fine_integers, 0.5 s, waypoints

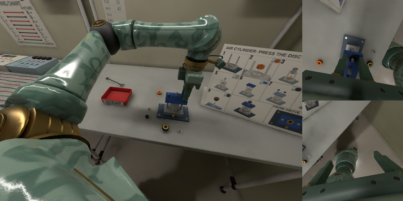R 464 -227 264, 0 0 -100, 0 -100 0, 110. L 512 161 121, -1 1 -100, -85 -53 0, 30. Base. Head 42 44. Camera 183 55 394, 54 48 -69, 67 -75 0
46402,-22720,26358,31410,-2,-59,11000,51152,16074,12114,-27451,15255,170,3041,0,0,0,7286,7646

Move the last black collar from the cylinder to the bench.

46392,-22724,26332,31411,-4,-64,11000,51173,16069,11924,-27445,15257,123,41,-24,-1,-1,7283,7645
